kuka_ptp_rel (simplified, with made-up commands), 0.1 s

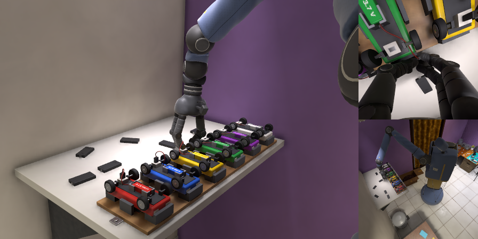R joints 17 126 -66 111 -33 24 70, 293 -848 828, 7 9 -99, 91 41 10, 0, tips 0 -11 176, 15 14 179, -15 5 176. Torso joints 588. Base. Camera 356 109 1231, -4 -95 -31, -100 3 3

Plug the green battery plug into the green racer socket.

; hold
